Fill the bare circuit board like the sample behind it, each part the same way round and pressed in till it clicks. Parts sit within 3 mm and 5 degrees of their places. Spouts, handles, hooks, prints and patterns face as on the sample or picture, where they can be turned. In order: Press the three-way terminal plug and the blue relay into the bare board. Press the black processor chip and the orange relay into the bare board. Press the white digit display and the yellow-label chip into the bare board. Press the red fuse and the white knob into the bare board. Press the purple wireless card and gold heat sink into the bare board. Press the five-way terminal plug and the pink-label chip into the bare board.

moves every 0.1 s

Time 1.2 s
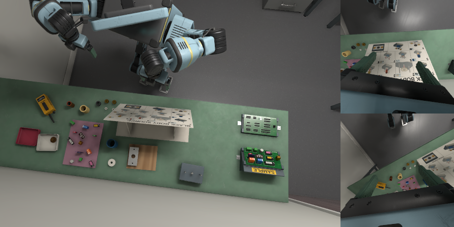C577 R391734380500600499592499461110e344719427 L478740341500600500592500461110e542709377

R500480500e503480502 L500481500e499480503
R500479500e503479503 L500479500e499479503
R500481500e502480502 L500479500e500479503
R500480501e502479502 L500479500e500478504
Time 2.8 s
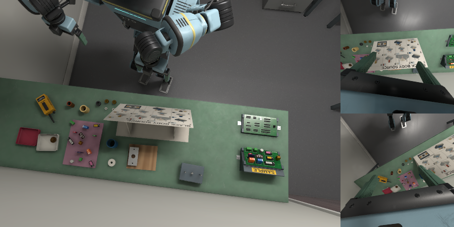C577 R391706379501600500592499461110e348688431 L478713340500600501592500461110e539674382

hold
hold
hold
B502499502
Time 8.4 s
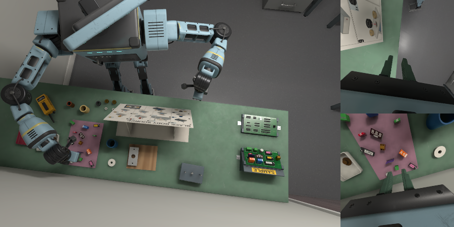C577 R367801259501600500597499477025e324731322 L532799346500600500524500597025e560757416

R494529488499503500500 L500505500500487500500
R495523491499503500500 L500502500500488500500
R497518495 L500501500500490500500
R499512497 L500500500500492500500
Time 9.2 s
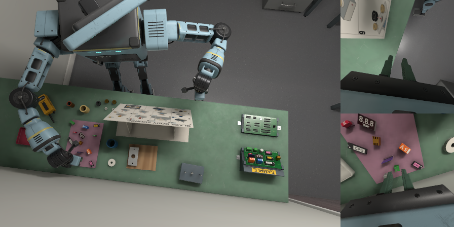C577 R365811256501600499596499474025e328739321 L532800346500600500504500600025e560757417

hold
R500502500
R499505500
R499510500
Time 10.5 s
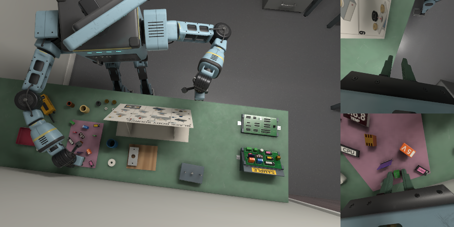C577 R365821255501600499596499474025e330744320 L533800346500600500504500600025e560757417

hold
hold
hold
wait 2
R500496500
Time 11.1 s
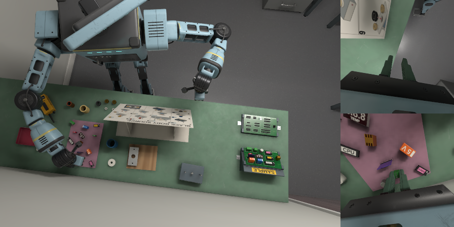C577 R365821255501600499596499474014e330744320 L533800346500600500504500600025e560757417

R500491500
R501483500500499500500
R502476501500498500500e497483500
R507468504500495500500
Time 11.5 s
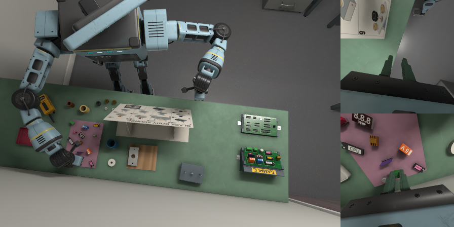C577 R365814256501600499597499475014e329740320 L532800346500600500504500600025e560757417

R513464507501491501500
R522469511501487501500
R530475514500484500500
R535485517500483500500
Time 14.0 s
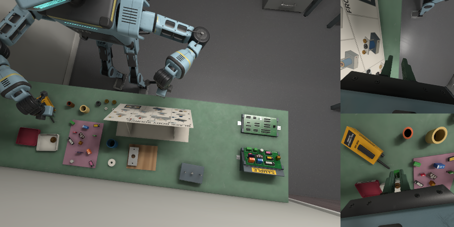C577 R325799318500600500600500495014e288731382 L484799351500600500533500594025e531757410

B488491484
hold
hold
hold
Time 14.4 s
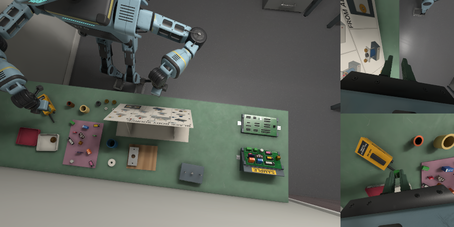C577 R321799323500600500600500492014e284731389 L480800351500600500536500593025e528757409

hold
hold
hold
hold
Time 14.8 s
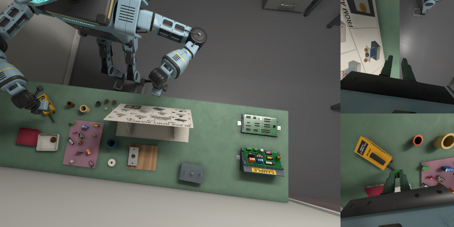C577 R321799323500600500600500493014e284731389 L480800351500600500536500593025e528757409

hold
hold
hold
Le498507500
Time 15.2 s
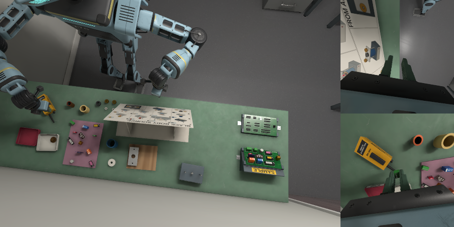C577 R321799323500600500600500492014e284731389 L480800351500600500536500593025e528757409

Le496514500
Le495518500
Le494520499
Le492521498
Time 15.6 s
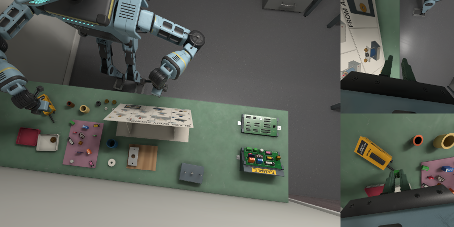C577 R321799323500600500600500493014e284731389 L480800351500600500536500593025e526765409

R499498500 L499500500e492518498
R495494499 L495500500e497504496
R488490499 L489501500e503488493
R478479497500501500500 L478499498500499500500e508467485
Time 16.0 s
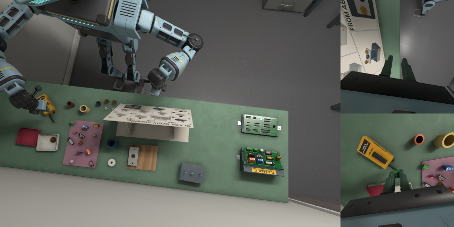C577 R318797323500600500600500492014e283730389 L477800351500600500536500593025e525767407

R474471496 L472499497e507456478
R480475497 L476500498500499500500
R488483499 L482500499
R493485499500501500500 L485500499e498485487
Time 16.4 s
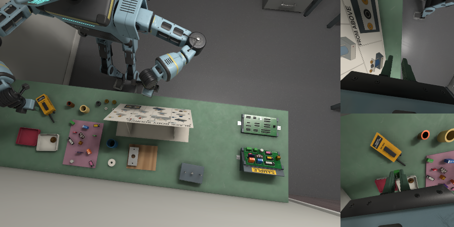C577 R310787322500600500600500492014e280725392 L468800350501600500535499594025e526752399

R493486499 L486500499500499500500e495502488
R493486499 L485500499e491521488
R493485498 L484500499e488528488
R493484499 L476502499
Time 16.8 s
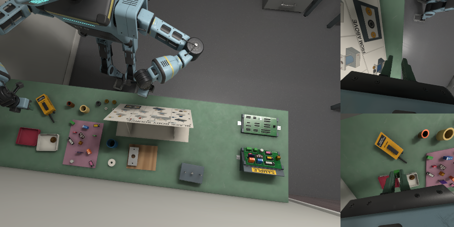C577 R307781321500600500600500491014e280723393 L461800350500600501534499594025e523757394

R495476499 L462500497500499500500e470538469
R497479500 L451501497e464528460
R498486500 L448500496500499500500e464514459
R499493500 L448500496500498500500e464505459
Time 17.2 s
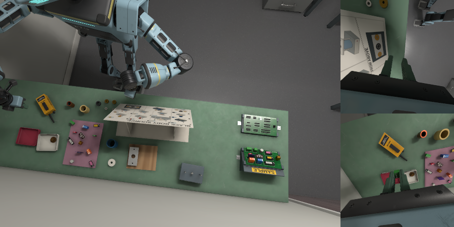C577 R305772321500600500600500491014e280719393 L441800349500600500533499594025e508769378

L450500495e464499462
L451500493e463493464
L452499490500499501500e464487467
L453500485e464482469
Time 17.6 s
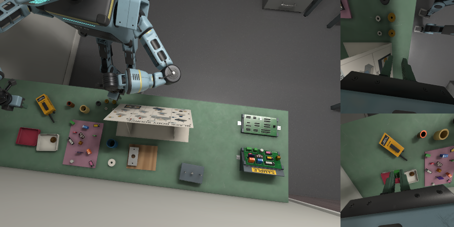C577 R305771321500600500600500491014e280719393 L420800346501600501531499595025e492767362

L456500478500498500500e464478471
L459500472e465474475
L461500468499499501500e465478479
L463499466499499501500
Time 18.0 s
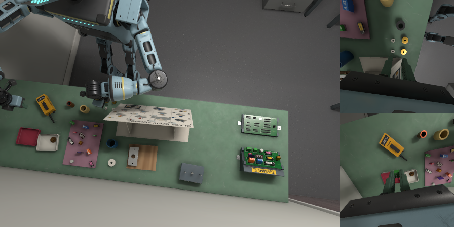C577 R305771321500600500600500491014e280719393 L402800334501600500530499596025e476757351

L463500466500499501500
L462499465500499501500
L463500465
L463503465499499501500
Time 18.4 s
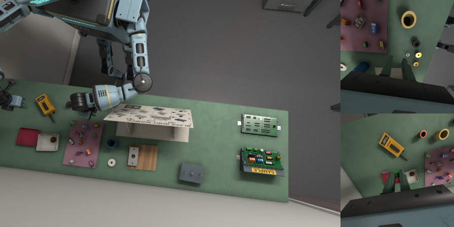C577 R305771321500600500600500491014e280719393 L385800319501600501528499596025e457755346

L464508466
L468514469500499500500
L474522475500499500500
L481524481
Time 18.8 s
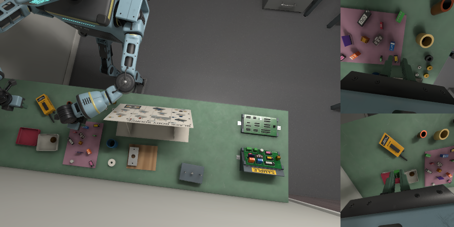C577 R305771321500600500600500491014e280719393 L371805306501600501526499597025e437753346

L489519489
L495512495
L498506498
hold
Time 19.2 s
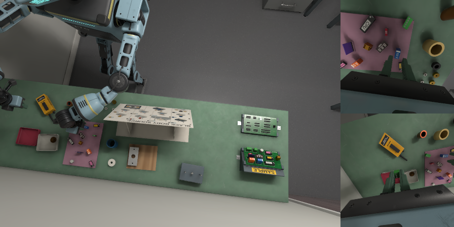C577 R305771321500600500600500491014e280719393 L368810303501600501526499597025e431755347

hold
hold
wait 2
L499502501500499501500
L498506501
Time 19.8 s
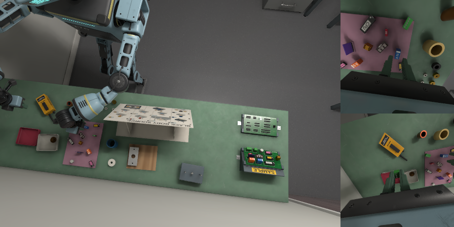C577 R305771321500600500600500491014e280719393 L368811303500600500526500597025e431755347

L499511501
L499514501
L499516500
L500516500
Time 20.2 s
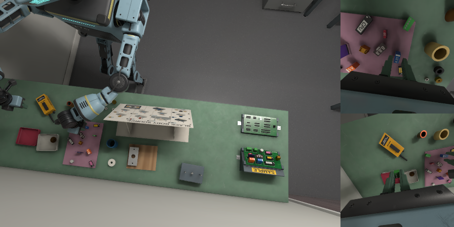C577 R305771321500600500600500491014e280719393 L367816303500600500525500597025e430757348

L500513500
L500507500
L500503500
hold
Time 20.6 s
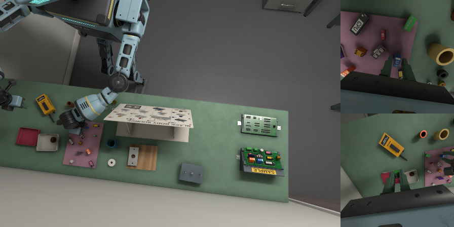C577 R305771321500600500600500491014e280719393 L367820304500600500525500597025e430759349

hold
L500500500500500500475
hold
hold
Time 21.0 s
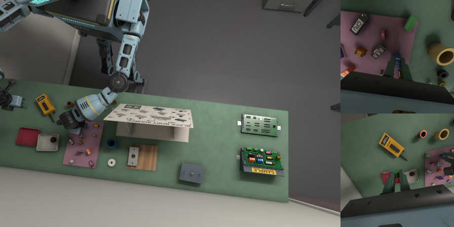C577 R305771321500600500600500491014e280719393 L367820304500600500525500597014e430759349

hold
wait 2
L500497500
L500493500
L500486500
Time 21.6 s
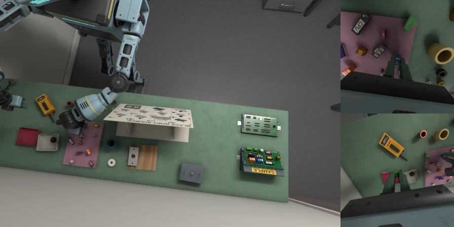C577 R305771321500600500600500491014e280719393 L367819304500600500525500597013e430759349

L500480501
L501473504500497500500
L503468509500494500500
L506462514500491500500
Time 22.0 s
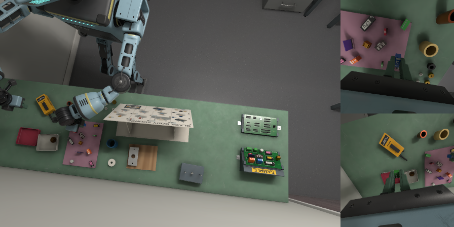C577 R305771321500600500600500491014e280719393 L368806306500600500519500598013e434754347

L508460521500488500500
L510458528500486500500
L512458533501485500500e523485496
L513459536501485499500e524474496
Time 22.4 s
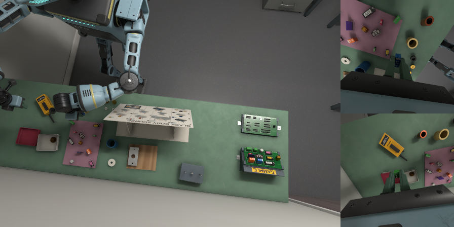C577 R305771321500600500600500491014e280719393 L372790317499600499501501600013e444748345

L513461538501485499500e526463497
R500501500 L514468539501485500500e525465499
L514472539501485500500e523467501
L514480539501485500500e519477502
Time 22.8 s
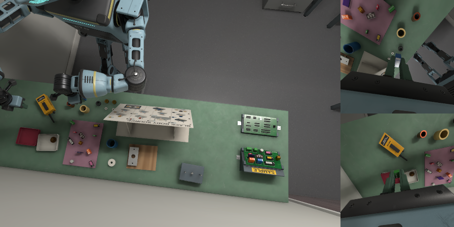C577 R305772321500600500600500491014e280719393 L379774335500600499476501597013e454733344

L514487538501485500500e516488502
L512492535501485500500
L511497532501485500500
L509499525501485500500
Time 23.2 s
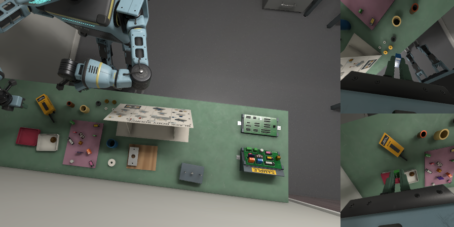C577 R305771321500600500600500491014e280719393 L385771350500600500455500589013e461730345

L507500519501485500500
L503501512500485500500
L501500506500485500500
L501500502500485500500
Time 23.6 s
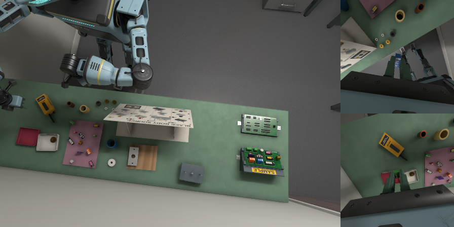C577 R305771321500600500600500491014e280719393 L386771354500600500436500577013e462729345

L501500500500485500500
L500500500500486500500
L500500500500488500500
L500500500500491500500
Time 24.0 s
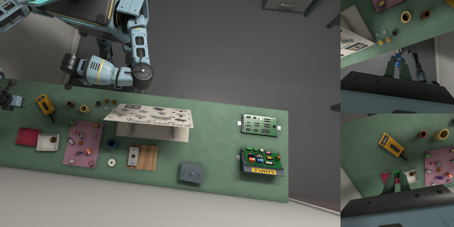C577 R305771321500600500600500491014e280719393 L387771355500600500423500564013e463729345

L500500500500494500500
hold
hold
Le500496501
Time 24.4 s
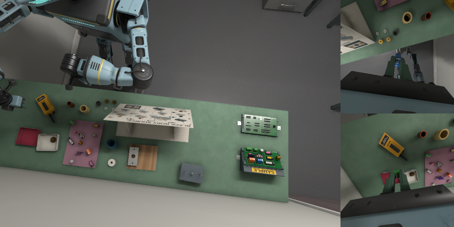C577 R305771321500600500600500491014e280719393 L387772355500600500420500560013e463729345

Le501487502
Le503477504
L500500500e503474505
Le502471507
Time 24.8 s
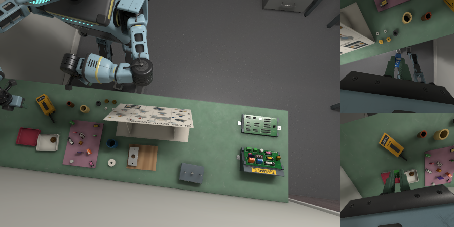C577 R305771321500600500600500491014e280719393 L387771355500600500420500560013e464720347

L499500500e501473507
Le500472508
Le498481506
hold
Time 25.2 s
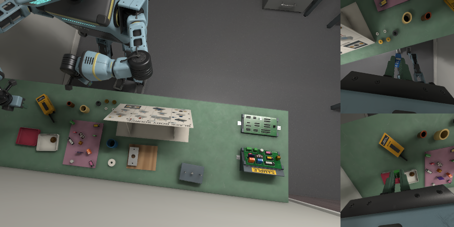C577 R305771321500600500600500491014e280719393 L386771354500600500420500560013e464710350

hold
hold
hold
hold
hold
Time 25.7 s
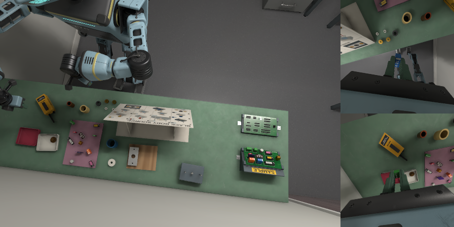C577 R305771321500600500600500491014e280719393 L386772355500600500420500560013e464710350

B501502502
B502505505
L501500499 B504508507
B505510509
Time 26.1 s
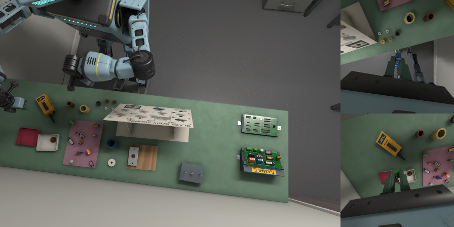C577 R309771318500600500600500492014e283719391 L390771353500600500419500559013e466710349

B506513511
B507515513
B508517515
B508519517
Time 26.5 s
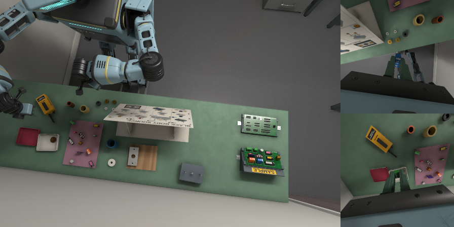C577 R321771310500600500600500497014e291719382 L400771348500600500417500555013e476710348

B509522519
B511524522
B512526524
B512528525
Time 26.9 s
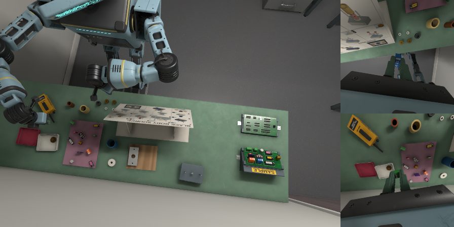C577 R337771300500600500600500502014e304719369 L414771343500600500414500550013e491710347

B513529526
B514531528
B514533529
B515534530
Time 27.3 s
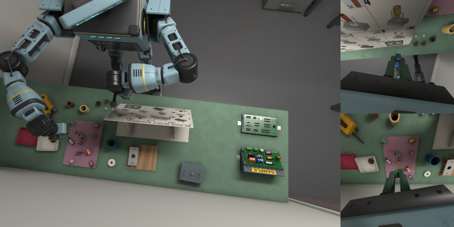C577 R362772287500600500599500511014e323719353 L435771336500600500410500543013e512710347

B516535532
B516537534
B516538534
B517539534
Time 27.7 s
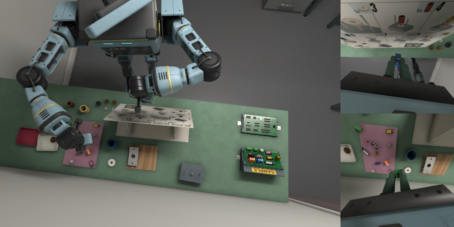C577 R396772273500600500598500522014e347719336 L463771330500600500405500533013e535710349

B517540535
B517540536
B517540536
B518541536
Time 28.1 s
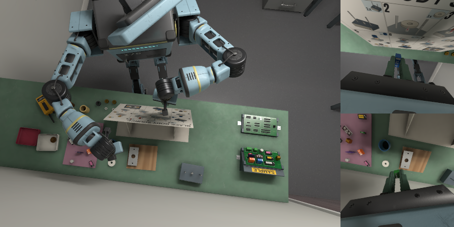C577 R431772263500600500595500532014e375719321 L492771327500600500402500522013e561710353

B518541537
B518541536
B517541536
B517540535
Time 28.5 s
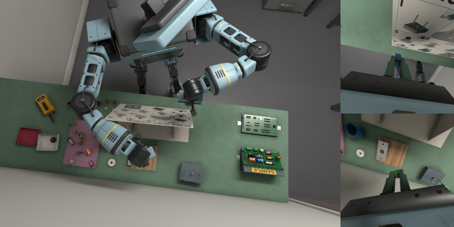C577 R468772257500600500590500543014e406719308 L521772327500600500401500511013e587710361

B517539535
B517538535
B516537534
B516537533
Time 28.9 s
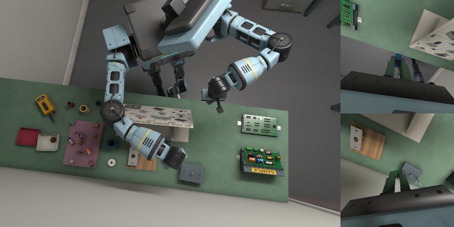C577 R502772255500600500586500552014e436719299 L548772330500600500400500501013e610710371

B515536531
B515534530
B515533530
B514531528
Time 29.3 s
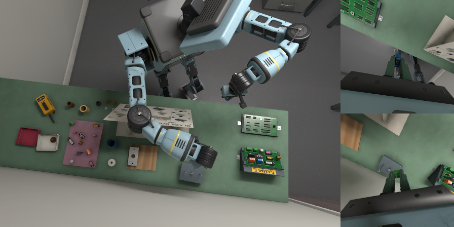C577 R533772256500600500580500560014e463719294 L571772335500600500400500491013e630710382

B513529526
B512527524
B511526523
B510524521
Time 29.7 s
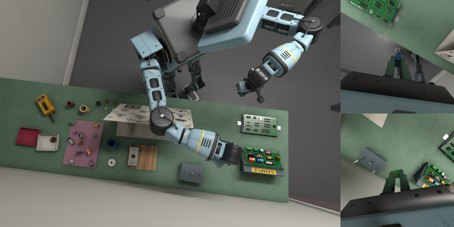C577 R557772259500600500576500565014e485719292 L590772341500600500401500484013e645710392

B510521519
B509519517
B507517515
B506514513
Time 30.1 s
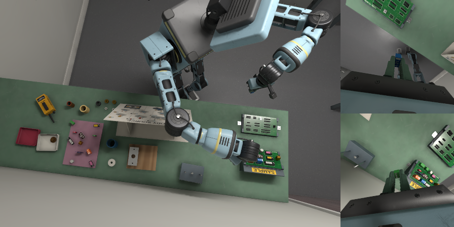C577 R573772262500600500572500569014e501719291 L602772345500600500402500479013e655710400

B506512511
B505509509
B503507507
B502505504
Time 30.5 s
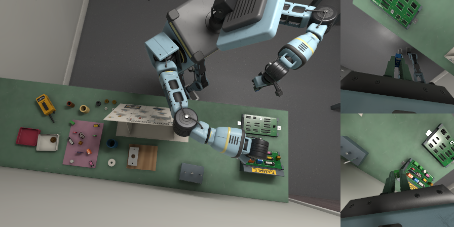C577 R581772264500600500571500571014e509719291 L608772348500600500403500477013e660710404

hold
hold
hold
hold
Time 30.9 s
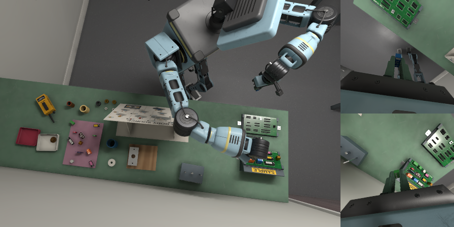C577 R581772264500600500571500571014e510719291 L608771348500600500403500477013e661710405

hold
hold
L501500498500497500500
L501500495500494500500
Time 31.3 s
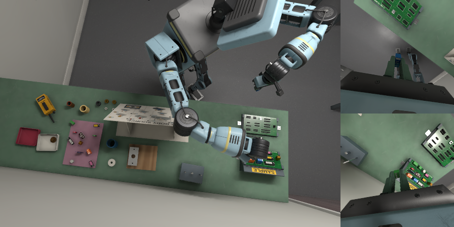C577 R582771264500600500571500571014e510719291 L608771347500600500403500474013e661710404

L502500490500490500500
L504500485500486500500
L505500480500484500500
L506500476500483500500
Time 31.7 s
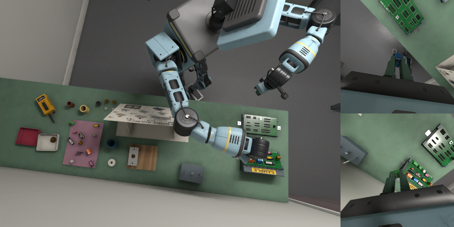C577 R582771264500600500571500571014e510719291 L610771342500600500410500457013e659710401

L507500473500483500500
L508500472499483500500
L507501472499483500500
L507504473500483500500
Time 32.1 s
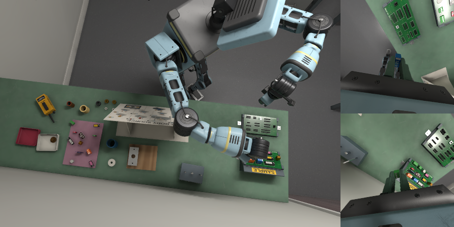C577 R582771264500600500571500571014e510719291 L613772328500600500426500433013e655710395

L507511473500482499500
L507519473499483499500
L507529472499483500500
L508537472500483500500
